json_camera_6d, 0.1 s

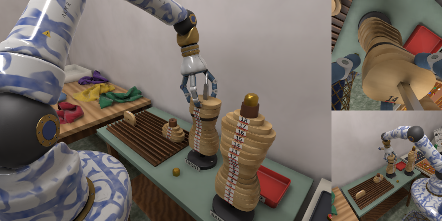R 117 -40 666, 23 95 23, 64 3 -77, 79, tips 0 -46 146, 42 24 147, -42 24 147. Base. Camera 1275, -4 -90 -44
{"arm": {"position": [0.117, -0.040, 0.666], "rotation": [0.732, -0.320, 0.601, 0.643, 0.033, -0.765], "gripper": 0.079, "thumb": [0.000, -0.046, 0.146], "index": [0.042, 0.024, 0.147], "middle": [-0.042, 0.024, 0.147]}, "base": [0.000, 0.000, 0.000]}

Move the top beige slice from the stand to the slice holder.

{"arm": {"position": [0.116, -0.059, 0.657], "rotation": [0.732, -0.321, 0.601, 0.643, 0.033, -0.765], "gripper": 0.064, "thumb": [0.000, -0.047, 0.147], "index": [0.037, 0.023, 0.146], "middle": [-0.037, 0.023, 0.146]}, "base": [0.000, 0.000, 0.000]}
